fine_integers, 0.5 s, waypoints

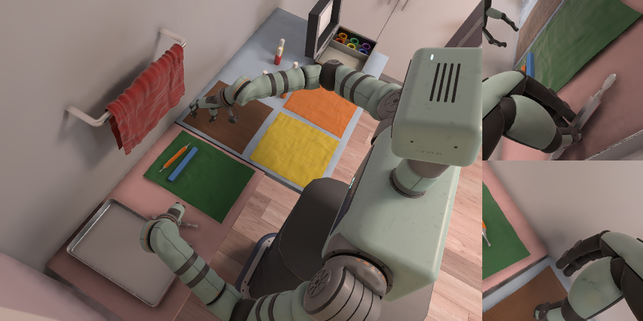R 589 -176 62, 13 4 -99, 95 28 14, 46, tips 12 10 105, 18 68 105, 4 69 105. L 467 167 21, 14 -1 -99, -24 97 -4, 6, tips 13 -28 105, 17 -47 106, 4 -45 105. Base. Camera 219 419 969, 16 -49 -86, -87 -48 11
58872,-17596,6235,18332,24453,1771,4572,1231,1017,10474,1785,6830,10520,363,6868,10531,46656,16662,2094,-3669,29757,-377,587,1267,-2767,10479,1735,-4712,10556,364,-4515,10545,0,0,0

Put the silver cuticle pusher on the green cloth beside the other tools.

58855,-17654,6243,18333,24455,1789,4575,1258,1055,10466,1790,6837,10518,359,6846,10527,46657,16685,4745,-3787,29747,-336,0,1267,-3467,10279,1701,-4220,10395,384,-4238,10399,62,16,2
